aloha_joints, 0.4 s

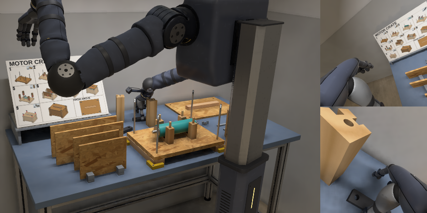R joints 45 15 -70 44 14 -47 77, 652 -196 23, 0 0 -100, 92 -39 0, 90, tips 15 -6 125, 24 98 127, 6 99 125, -10 40 66, -22 39 60. L joints 13 66 27 119 71 -100 17, 427 446 495, 0 0 -100, -100 0 0, 96, tips 15 12 123, 21 -106 124, 4 -106 125, -13 -107 122, -28 -104 102. Torso joints 847. Base. Camera -689 988 737, 66 -66 -35, -69 -72 4
[0.219, 1.159, 0.467, 2.074, 1.244, -1.752, 0.294, 1.00, 0.015, 0.012, 0.123, 0.021, -0.106, 0.124, 0.004, -0.106, 0.125, -0.013, -0.107, 0.122, -0.028, -0.104, 0.102, 0.793, 0.257, -1.228, 0.763, 0.245, -0.826, 1.338, 0.93, 0.015, -0.006, 0.125, 0.024, 0.098, 0.127, 0.006, 0.099, 0.125, -0.010, 0.040, 0.066, -0.022, 0.039, 0.060, 0.847, 0.000, 0.000, 0.000]

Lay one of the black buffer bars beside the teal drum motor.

[0.219, 1.159, 0.467, 2.073, 1.244, -1.752, 0.293, 1.00, 0.015, 0.012, 0.123, 0.021, -0.106, 0.124, 0.004, -0.106, 0.125, -0.013, -0.107, 0.122, -0.028, -0.104, 0.102, 0.789, 0.239, -1.228, 0.724, 0.234, -0.802, 1.343, 0.94, 0.014, -0.006, 0.124, 0.024, 0.102, 0.126, 0.006, 0.099, 0.125, -0.010, 0.041, 0.066, -0.021, 0.039, 0.060, 0.847, 0.000, 0.000, 0.000]
